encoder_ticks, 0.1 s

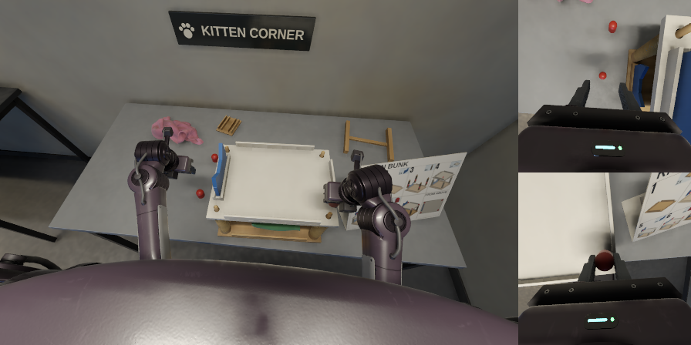R joints -16 -4 1 128 -24 -97 21, 400 -194 302, 26 0 -97, 0 -100 0, 32. L joints -2 -7 20 107 -13 -83 -8, 491 309 249, 35 0 -94, 0 -100 0, 54. Torso joints 943. Base. Camera 122 7 879, 52 5 -85, 10 -100 0
1868,2002,2061,3503,1774,939,2288,32,2026,1973,2273,3264,1895,1102,1962,54,943,0,0,2048

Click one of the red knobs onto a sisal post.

1868,2003,2061,3502,1774,939,2288,0,2021,1985,2275,3202,1898,1161,1960,54,943,0,0,2048
